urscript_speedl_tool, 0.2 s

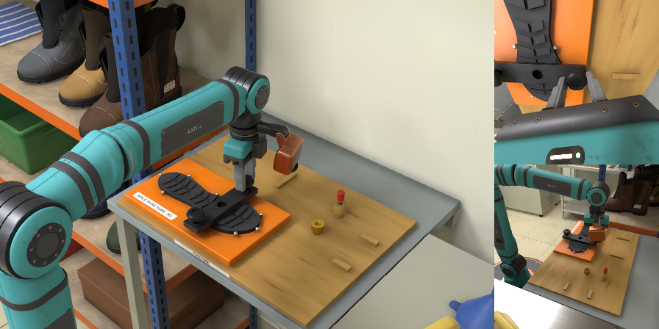R -12 900 1200, 0 100 0, 45 0 89, 37. Camera 981, -1 58 81, 100 1 0

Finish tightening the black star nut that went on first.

speedl(in_tool([0.000, 0.001, 0.002, 0.02, 0.00, 0.00]), a=5)
rq_move(136)
